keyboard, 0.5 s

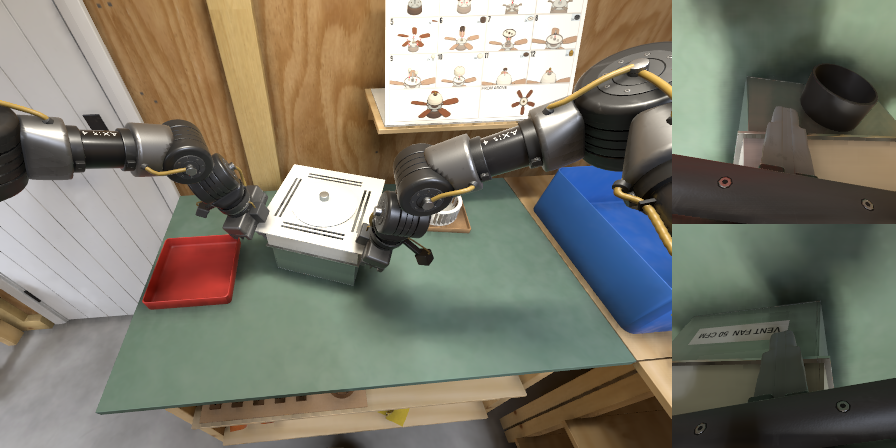R 68 552 413, -19 94 29, -30 23 -93, 0. L -163 551 478, 31 94 16, 22 -24 95, 0. Base. Head 0 47. Camera 648, 0 73 68, 100 0 0

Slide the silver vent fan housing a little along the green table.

R> a11 f1 s68 L> a12 s68
